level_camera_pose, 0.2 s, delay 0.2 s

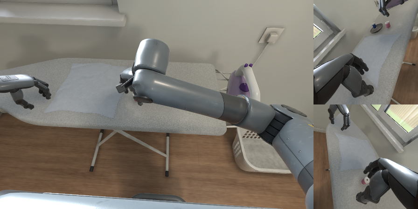R -78 449 343, 4 99 -10, -59 10 80, 59, tips 17 8 124, 27 86 125, 6 82 125, -13 40 67. L -433 484 345, -2 100 -2, -58 -3 -82, 44, tips 17 -17 124, 26 -77 125, 6 -77 125, -15 -77 121. Camera 1432, 0 83 56, 100 0 0
R480612336504599490441510580059t500500500i500500500m500500500r500500500 L392621336498600498442497418044t500500500i500500500m500500500r500500500

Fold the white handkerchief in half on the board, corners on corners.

R461620332502600497451504587048t500506500i500494500m500496500 L391621336498600497442497418044
